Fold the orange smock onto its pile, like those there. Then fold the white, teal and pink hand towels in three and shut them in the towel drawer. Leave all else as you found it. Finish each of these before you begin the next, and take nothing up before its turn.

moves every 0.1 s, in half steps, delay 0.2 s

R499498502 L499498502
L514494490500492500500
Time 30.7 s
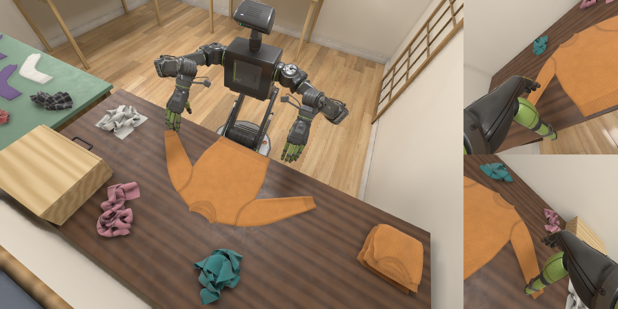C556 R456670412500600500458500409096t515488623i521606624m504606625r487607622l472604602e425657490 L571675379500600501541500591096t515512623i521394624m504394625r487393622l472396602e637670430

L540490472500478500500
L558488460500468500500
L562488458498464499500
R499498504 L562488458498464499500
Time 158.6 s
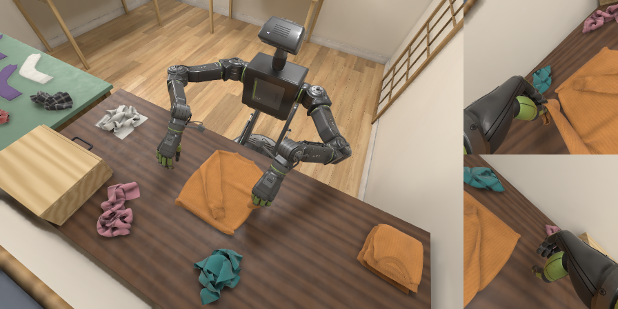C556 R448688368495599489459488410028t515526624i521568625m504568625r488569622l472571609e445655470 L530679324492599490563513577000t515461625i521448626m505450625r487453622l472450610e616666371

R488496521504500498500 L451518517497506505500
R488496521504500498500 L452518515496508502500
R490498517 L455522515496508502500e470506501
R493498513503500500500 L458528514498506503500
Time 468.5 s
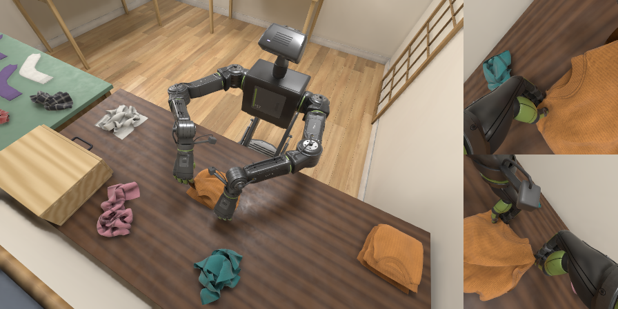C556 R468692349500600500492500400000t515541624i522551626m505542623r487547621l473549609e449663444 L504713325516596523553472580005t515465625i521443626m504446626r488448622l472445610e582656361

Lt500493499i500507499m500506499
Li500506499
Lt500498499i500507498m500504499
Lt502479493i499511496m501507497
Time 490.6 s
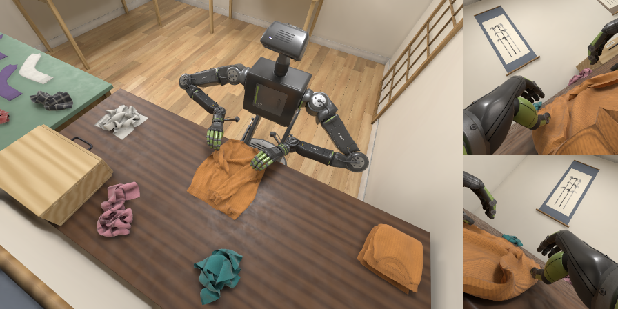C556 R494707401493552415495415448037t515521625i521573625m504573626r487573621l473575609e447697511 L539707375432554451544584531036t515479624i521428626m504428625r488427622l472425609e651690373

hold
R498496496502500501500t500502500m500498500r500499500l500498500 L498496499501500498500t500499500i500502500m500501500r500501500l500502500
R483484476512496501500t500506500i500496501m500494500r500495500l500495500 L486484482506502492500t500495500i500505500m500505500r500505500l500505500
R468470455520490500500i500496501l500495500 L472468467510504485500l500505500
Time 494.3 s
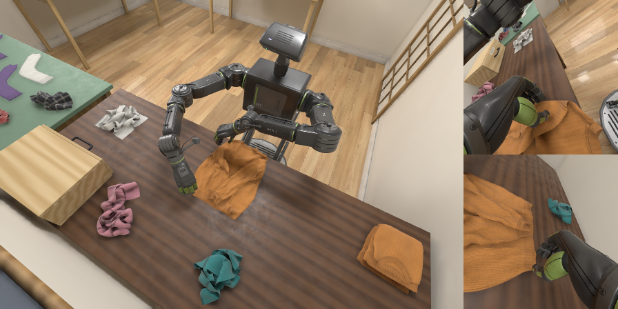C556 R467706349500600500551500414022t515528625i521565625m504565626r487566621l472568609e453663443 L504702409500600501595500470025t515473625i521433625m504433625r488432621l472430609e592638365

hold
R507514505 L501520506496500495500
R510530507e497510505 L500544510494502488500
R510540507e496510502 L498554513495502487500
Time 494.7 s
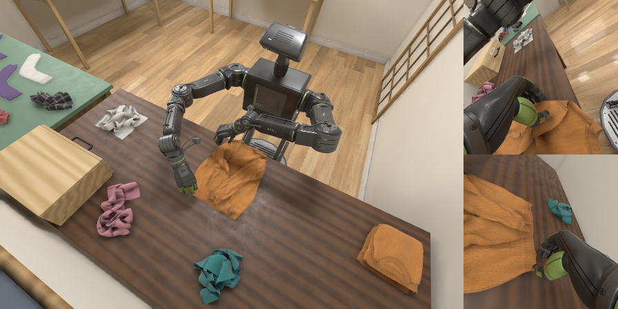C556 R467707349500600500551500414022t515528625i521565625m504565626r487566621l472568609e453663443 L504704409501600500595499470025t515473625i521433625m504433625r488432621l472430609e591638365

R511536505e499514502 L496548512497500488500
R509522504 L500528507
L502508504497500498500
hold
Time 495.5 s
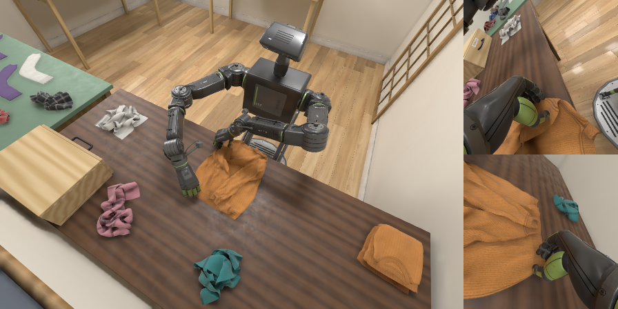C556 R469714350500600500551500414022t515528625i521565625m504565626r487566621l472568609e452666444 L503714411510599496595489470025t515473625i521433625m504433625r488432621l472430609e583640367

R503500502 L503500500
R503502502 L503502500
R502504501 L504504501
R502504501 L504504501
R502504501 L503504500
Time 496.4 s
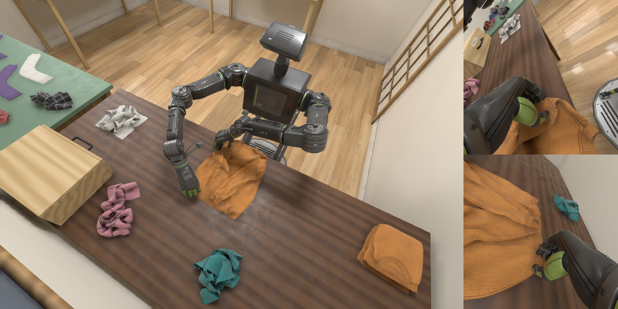C556 R469715350500600499551499414021t515528625i521565625m504565625r487566621l472568609e452666444 L504716411510599496595489470025t515473625i521433625m504433625r488432621l472430609e583641367

Rm500502500
Lm500499500
Ri500502501
Lm500498501
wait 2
Rt500505500i500495500m500496500r500495500l500495500 Lt500494500i500504501m500504501r500505500l500505500
Ri500494500 L503504500i500504500
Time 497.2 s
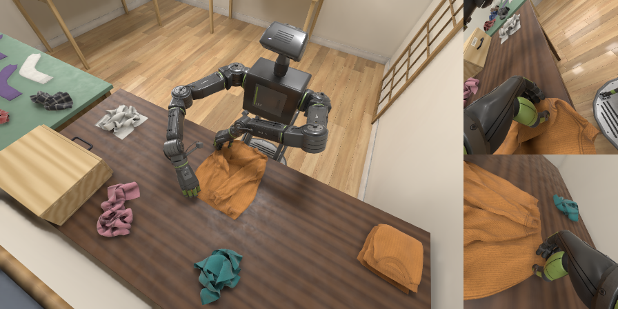C556 R469715350500600499551499414022t515528625i521564626m504566625r487566621l472568609e452666444 L504716411510599496595489470025t515473625i521433625m504433625r488432621l472430609e583642367

Rt500505500i500494500m500496501r500495500l500495500 Lt500494500i500505500m500505500r500505500l500505500
Rt500505500i500493500m500495501r500495500l500495500 Lt500494500i500507500m500505500r500505500l500505500
Rt500505500i500493500m500495500r500495500l500495500 Lt500494500i500505500m500505500r500505500l500505500
Rt500505500i500493500m500494500r500495500l500495500 Lt500494499i500506500m500504500r500505500l500505500
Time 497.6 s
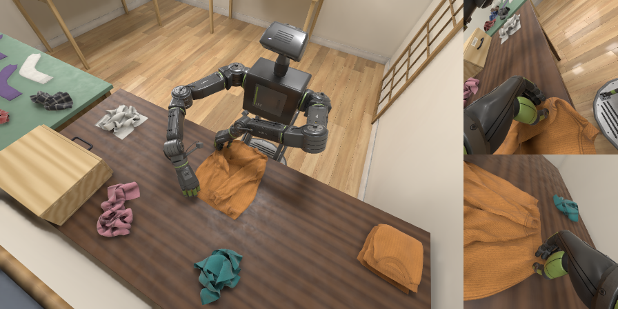C556 R469715350500600499551499414013t515533625i521559626m504562625r487561622l472563609e452666444 L504716411510599496595490470015t515468625i521438625m504438625r488437622l472435609e583642367

Rt500505500i500492499m500494500r500495500l500495500 Lt500493499i500506499m500505500r500505500l500505500
R500506503t500505500i500492498m500494500r500495500l500495500 Lt500493499i500506500m500505500r500505500l500505500
Rt500506500i500493498m500494500r500495500l500495500 Li500505500r500505500l500505500
Rt500507500m500494500r500495500l501495500 Lt500499499i500505499m500505500r500505500l500505500
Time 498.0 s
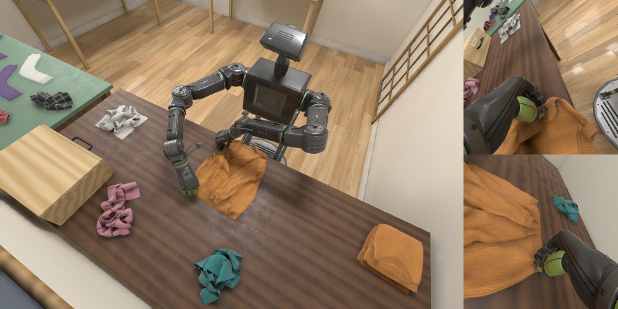C556 R469715350500600499551499414000t515539625i521551626m504554626r487554622l472556609e452666444 L504716411510599496595489470003t515463625i521445626m504445625r488444622l472442609e583642367

Rt500507499m500494500r500495500l501495500 Li500507498m500505500r500505500l501505500
R500506503m500499500 Lm500505500r500506500l501505500
Rt502521492i498489495m501494497 Li500505499m500505500l500505500
Rt504537483i497480491m501490495l500499500 L504504501t501489497m500502499l500503500
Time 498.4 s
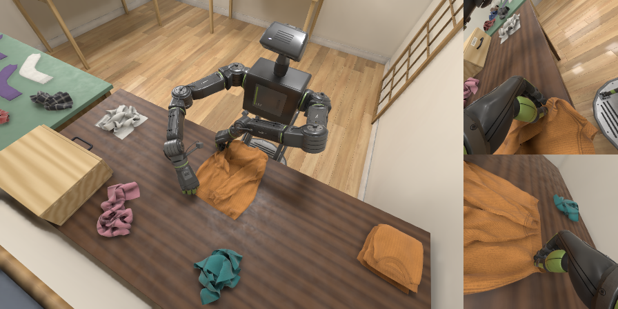C556 R469715350500600499551499414000t515541626i522550625m504548626r487549622l473551609e452666444 L504716411510599496595489470001t514465625i521449625m504449625r487449622l472447609e583642367

Rt507546474i497475487m502487493 Lt503473490i498512495m500505497
Ri497475486m502488493 Lt506459479i497520490m501509494
Lt507456475i498523488m501511493
Rm503488493
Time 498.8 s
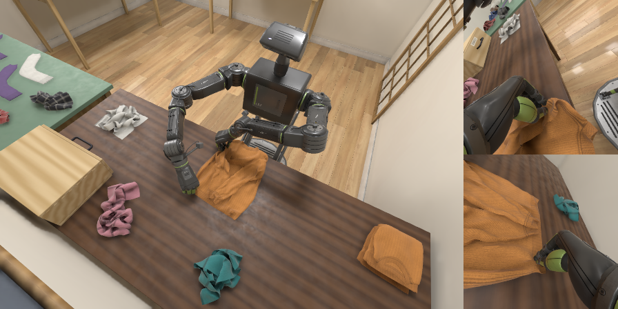C556 R469715350500600499551499414000t512548624i521548625m502547625r487547622l473549609e452666444 L504716411510599496595489470000t514464625i520450626m504450625r487452622l472451609e583642367

Lm500512493
Ri496476487 Lt507457475
Li498524487
hold
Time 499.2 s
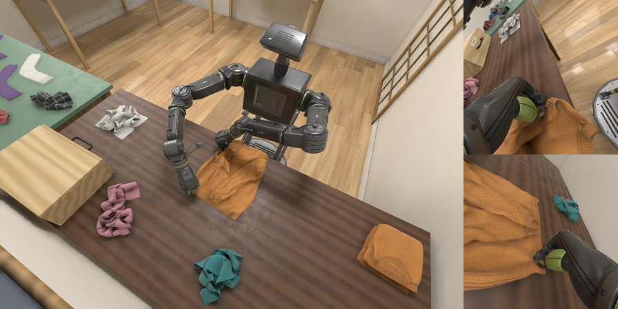C556 R469715350500600499551499414000t513550623i522548625m503548625r487547622l473549609e452666444 L504716411510599496595489470000t514463624i520449626m504450625r487452622l472451609e583642367

R503506502 Lt507457475m503511494
hold
hold
hold
hold
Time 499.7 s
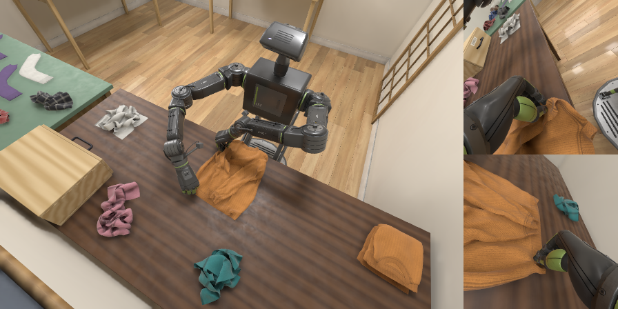C556 R469715350500600499551499414000t513549623i522548625m503548625r487547622l473549609e452666444 L504716411510599496595489470000t515462624i521449626m503451625r487452622l472451609e583642367

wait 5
R506496499506500502500 L506492499501500506500
R508486496508500503500 L512480497503500510500
R512478494508500503500 L513472495505500513500
R511474495508500506500 L513470495505500513500
R509474494508500506500 L512470497503500512500
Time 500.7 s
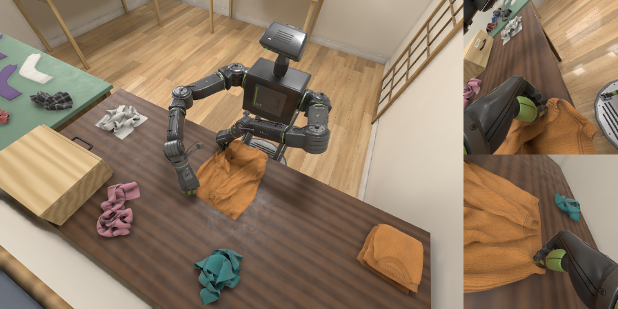C556 R469715349499600502551503414000t513550623i522548625m503548626r487547622l473549609e453665442 L505715411507600497595493470000t515462624i521448626m503451625r487453622l472451609e586641366

R509476494507502505500 L512472497505500511500
R507484497 L508482499
R503492500502500501500t502494501i499502500m501503500r500503500l500504500
hold
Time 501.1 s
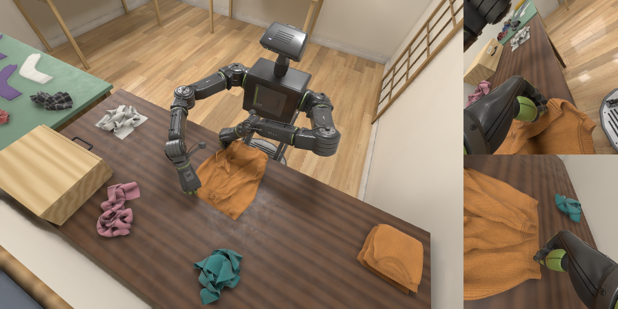C556 R471709348495600508550509414000t513550623i522548625m503548626r487547622l473549609e457661438 L507708409497600501595503470000t515462624i521448626m503451625r487453622l472451609e595641363

R502498501
Rt503508496i499492497m500498498
Rt503516493i499489496m500496498
Rt502512495i499491497m500497499
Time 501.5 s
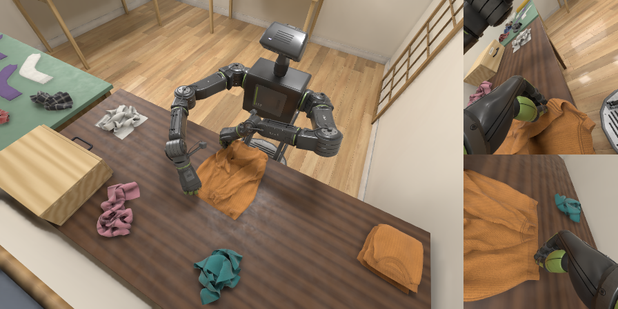C556 R471709348495599509550510414000t514546624i521552626m504550625r487550622l473553609e457661438 L507708409497600501595503470000t515462624i521448626m503451625r487453622l472451609e594641363

Rt501503498i499495498m500499500
Rt501496500i499499499m500501500
Rt500496500i500499500m499501500
Rt500499500
hold
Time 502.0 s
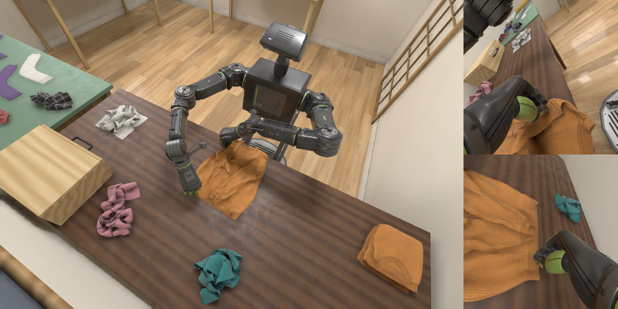C556 R471709348495599509550510414000t514546623i522551626m504550625r487550622l473553609e457661438 L507708409497600501595503470000t515462624i521448626m503451625r487453622l472451609e594641363

hold
R498500506495500497500t500498500i501500500m499503501r500502500l500501500
R496504509489500495500t500490501i500507501m499509502r500508500l499507500
R495506514487500493500t500482501i501516502m499514502r501511500l499511500
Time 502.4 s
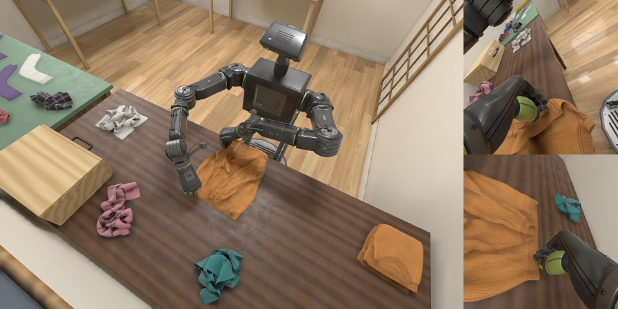C556 R471709348495599509550510414000t514545623i523552626m503550625r487550622l473553609e457661438 L507708409497600501595503470000t515462624i521448626m503451625r487453622l472451609e594641363

R496506512489500492500t500481500i500513500m500514500r500515500l499512500
R495506511489500492500t500487500i500514499m501511499r500509500l500508500
R496506509489498495500t501494500i499508498r500506500l501507500
R498500506t501499501i499505499m501502500r500503500
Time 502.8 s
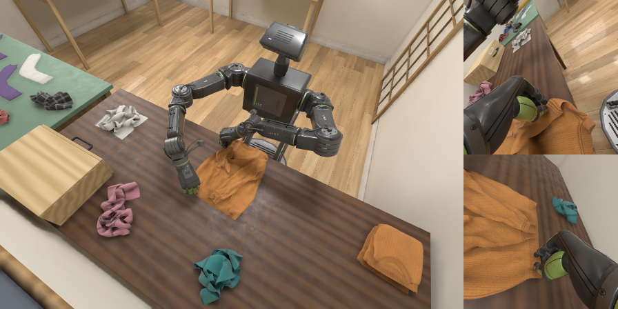C556 R470711350501600500550499414020t513528623i523562628m502564626r487563622l471564609e451665445 L507708410497600501595503470000t515462624i521448626m503451625r487453622l472451609e594641363

R502498504498500499500
Rm501500500
hold
Rt501501500i499499499m501500499
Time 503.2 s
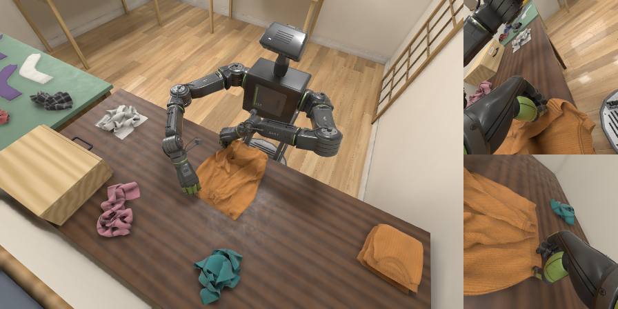C556 R469711351503600496551495414028t514525624i522568626m503568626r487567622l472569609e450666447 L507708409497600501595503470000t515462624i521448626m503451625r487453622l472451609e594641363

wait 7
R502504501
R500510503499500502500
R500514503
R500512503
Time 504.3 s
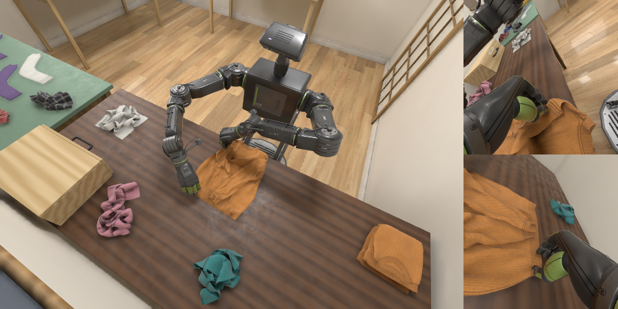C556 R469712351503600496551495414027t515526624i521567625m504568625r487568622l473570609e450667447 L507708409497600501595503470000t515462624i521448626m503451625r487453622l472451609e594641363

hold
hold
R503498502
hold
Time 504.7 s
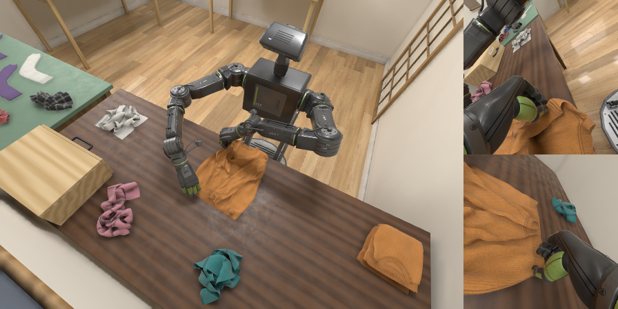C556 R469715351502600495551495414027t515526624i521567625m504568625r487568622l473570609e450668448 L507708409497600501595503470000t515462624i521448626m503451625r487453622l472451609e594641363

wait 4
R502500501
R502502501
R503504500
R503504500
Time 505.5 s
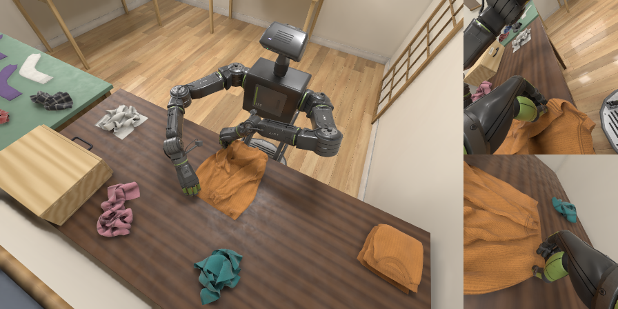C556 R469715351502600495551495414026t515526624i521567625m504568625r487568622l473570609e450668448 L507708409497600501595503470000t515462624i521448626m503451625r487453622l472451609e594641363

R502506501 L502498501
R502506501t500501500r500495500l500496500 L502498501
Rt501505499i500498500m500499500l500495500
Rt501510498i500496499m500498499
Ri500496499
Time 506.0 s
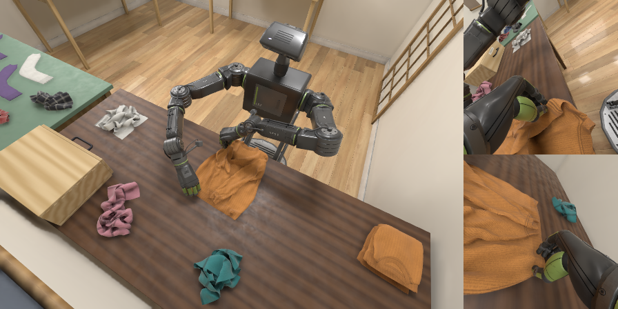C556 R469715351502600495551495414026t515526624i521567625m504568625r487567622l472569609e450668448 L507708410497600501595503470000t515462624i521448626m503451625r487453622l472451609e594641363

Rm500498500r500499500
Rt500501500r500499500l500499500
Rt500498501i500500501m500500501
Rt499496502r500498500l500498500
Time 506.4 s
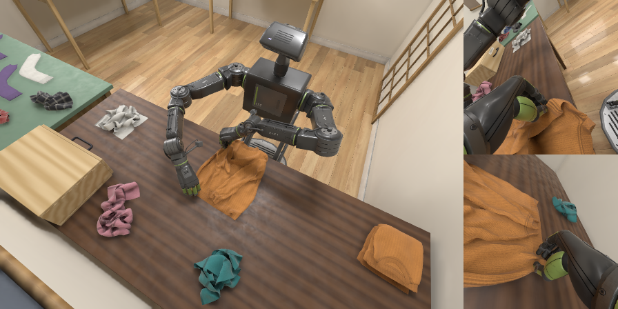C556 R469716351502600495551495414015t516535622i521564624m504566624r487563622l472565609e450669447 L507708410497600501595503470000t515462624i521448626m503451625r487453622l472451609e594641363

hold
Rm500499500r500498500l500498500
Rr500498500l500498500
hold
hold
R500506503r500499500
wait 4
Rt500501500i500497499m500498500
Rt501514495i500491497m500495499
R500508503t503528487i499483494m500491497l500499500
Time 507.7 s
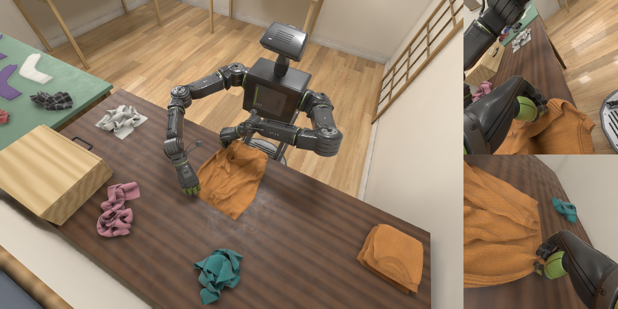C556 R469715351503600495551494414015t516534623i521564625m504564625r487559622l472561609e450669447 L507708410497600501595503470000t515462624i521448626m503451625r487453622l472451609e594641363

Rt505534481i499480492m500489496r500499500
Rt504526485
Rt504525486r500498500l500499500
R502506501i499481492m501494498r500498500l500498500
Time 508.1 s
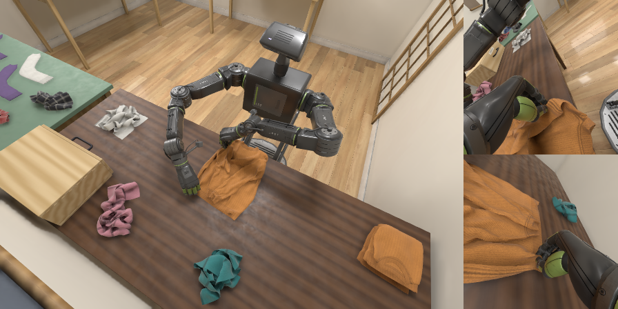C556 R469716351503600495551494414000t516547619i520558624m504557622r487558622l472560609e450669448 L507708410497600501595503470000t515462624i521448626m503451625r487453622l472451609e594641363

Rt504525485i499480492m501493498r500498500l500497500
Rt505525485i500479492m501492498r500498500
Rr500498500l500498500
Rt506526484i502478491m500492497r500498500l500498500
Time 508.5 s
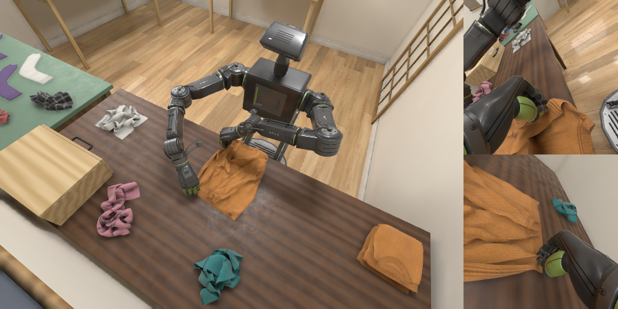C556 R470716351503600495551494414000t514547619i517559624m504556623r487556622l472558609e450669447 L507708410497600501595503470000t515462624i521448626m503451625r487453622l472451609e594641363

Rt505527484m500491497r500498500l500498500
Rt504527484i498478491r500498500
Rl500498500
Rt504528483i496478490m501492496r500498500
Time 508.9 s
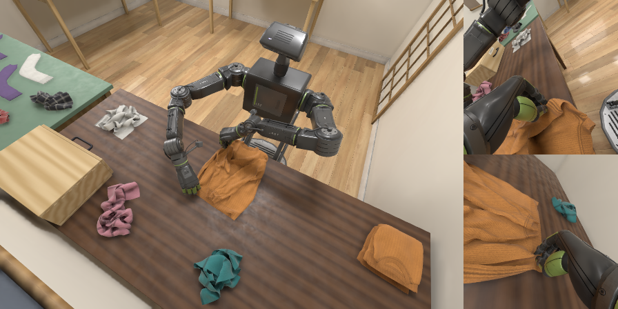C556 R469716351503600495551494414000t517548620i524557625m504554623r487553622l472555609e450669447 L507708410497600501595503470000t515462624i521448626m503451625r487453622l472451609e594641363

Rt505528483i499477489m501492496
R499506502
Rm500491496
R500508503l501499500
hold
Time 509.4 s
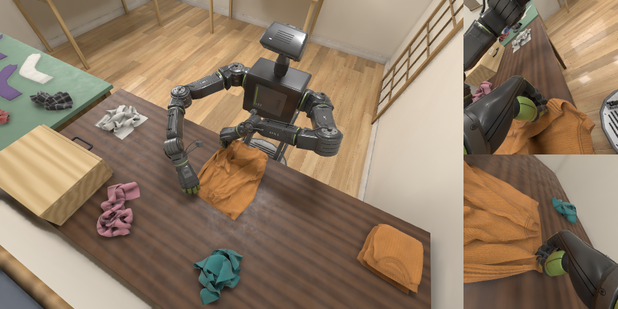C556 R469716351503600495551494414000t515548620i521558625m505554624r487551622l472554609e450669447 L507708410497600501595503470000t515461624i521448626m503451625r487453622l472451609e594641363

R500506503
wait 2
R503492500503500502500
R507486497508500506500
R508482496510500507500
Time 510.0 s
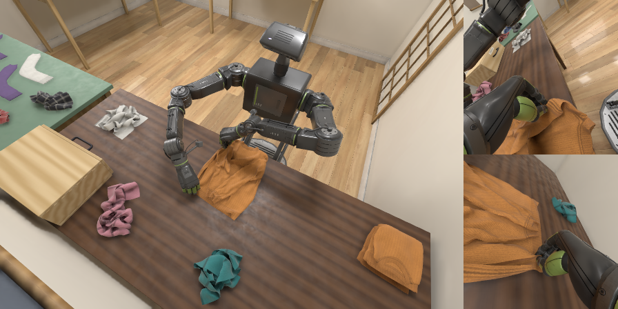C556 R469716351503600495551494414000t515548620i521558625m503554624r487551622l473553609e450668447 L507708410497600501595503470000t515461624i521448626m503451625r487453622l472451609e594641363

R509478494508500506500i499476489
R509474494508500506500
R508476496509502504500t505528483i499476489r500499500
R507482497
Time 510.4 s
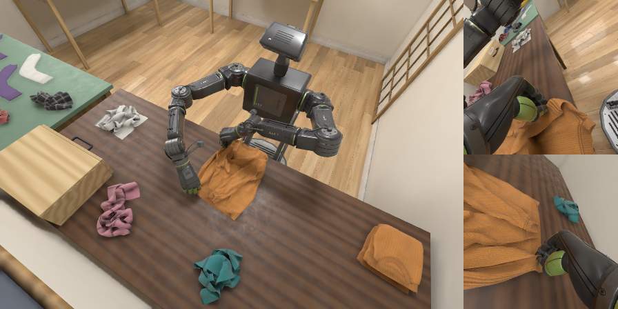C556 R471712350499600502551502414000t515548620i520558625m503554624r487551622l473553609e453665443 L507708410497600501595503470000t515461624i521448626m503451625r487453622l472451609e594641363

R503492500502500501500t506529482
Rm501490496l500499500
R502498501i499475489
hold
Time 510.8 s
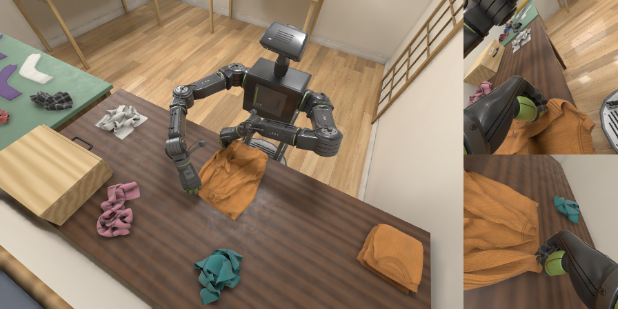C556 R471710349497600505550506414000t515548620i520558626m503554624r487550622l473553609e454663441 L507708410497600501595503470000t515461624i521448626m503451625r487453622l472451609e594641363

Ri499475488m502490495r500499500
Rt505530481i498475488m502490495l500499500
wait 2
R508494496502498501500 L508494499501500506500
R514488490503498502500 L517490493503500512500
R520482485505496503500 L524486490504500515500
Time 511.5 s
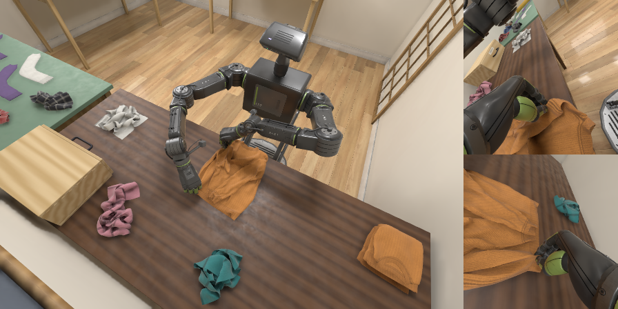C556 R471710349497600506551507414000t516548621i522557626m503554625r487550622l473551609e455663440 L507708409496600502595505470000t515461624i521448626m503451625r487453622l472451609e596641363

R520482485507496505500t505530481 L524486490504500515500
R519484484505496506500 L524488490504500515500
R518488486505498506500 L524490490504500515500t506460476
R518490488505498503500 L523492492504500515500
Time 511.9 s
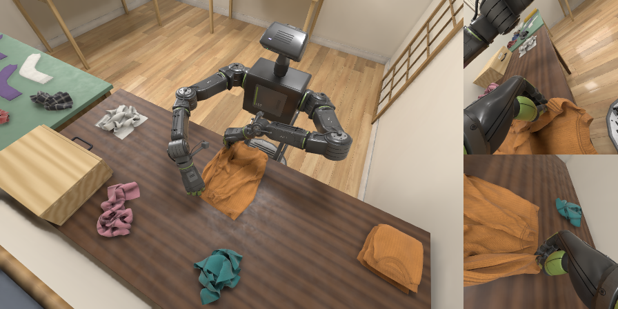C556 R475706346494599510553512416000t516548621i522557626m503554624r487550622l473551609e460660435 L511705407484599504594516470000t515460624i522447626m503451625r487453622l472451609e606644360

R517494490505496503500 L523496492505500513500
R518498488505496503500 L523498489505500513500
R520500490505498503500 L523502489505500513500
R519502491505498503500 L524504490506500516500e549524501
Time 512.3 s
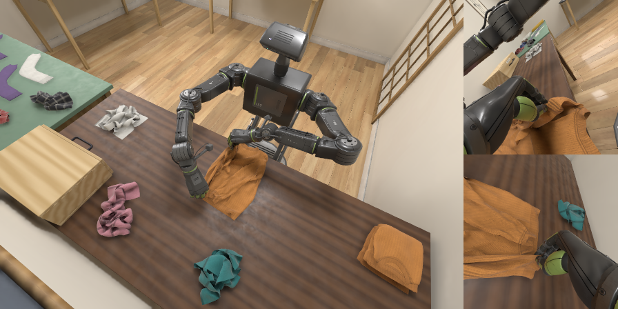C556 R478705343491599513554516418000t516548621i523557626m503554624r487550622l473551609e464659431 L515704405475597507592526471000t515460624i522447626m503451625r487453622l472451609e614648359

R516504492505496503500 L523506492506500516500
R516506492505496503500 L520508492505500513500
R516510492505496503500 L517512493503500512500
R515514493503496502500 L516514494503500512500
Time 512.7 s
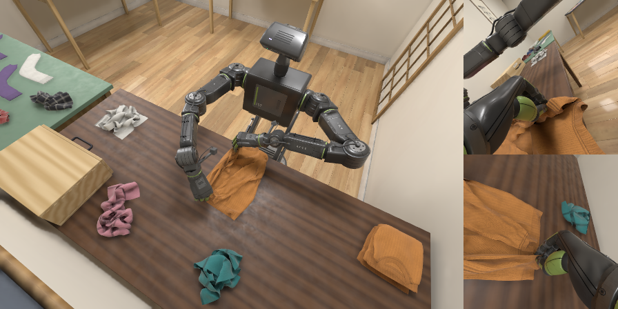C556 R482706341488598517556520420000t516548621i523557626m503554624r487550622l473551609e470659426 L520705403464593511588538472000t515459624i522447626m503451625r487453622l472451609e625654359

R515516493502496504500 L516516494503500512500
R511510495502496504500 L512512497503500510500
R504502501
hold
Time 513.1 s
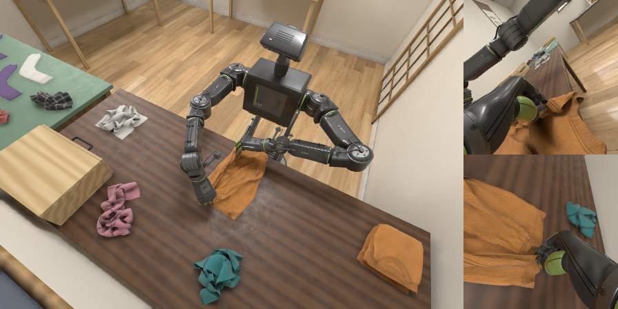C556 R485710339485597519558524422000t516548621i523557626m503554624r487550622l473551609e477660421 L523709401455588514584547473000t515459624i522447626m503451625r487453622l472451609e634662360

R498498503
L498500503
hold
hold
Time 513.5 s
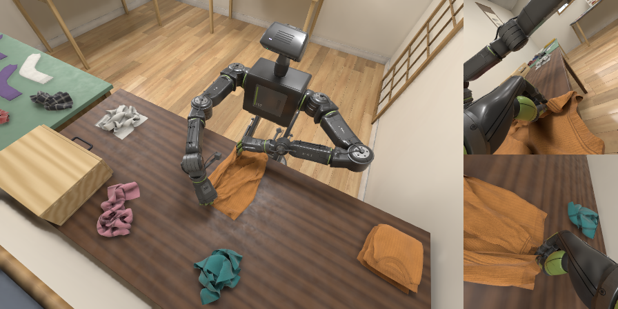C556 R485710339485597519558525422000t516548621i523557626m503554624r487550622l473551609e477661421 L523709401455588514584547473000t515459624i522447626m503451625r487453622l472451609e634662361

hold
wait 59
R502502501 L497502505
R503506500500500497500 L493504507500500503500
R503506500 L491506506
